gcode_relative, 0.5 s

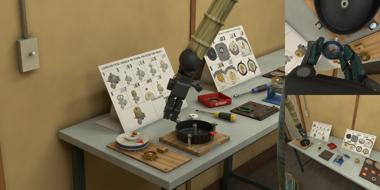R 688 -95 126, 32 7 -94, -54 83 -13, 54. Camera -315 1297 809, 60 -73 -34, -77 -63 -1

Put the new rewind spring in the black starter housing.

G91 G1 X-44.2 Y-36.8 Z-10.3 A-5.4 B10.1 C30.9 S44.4
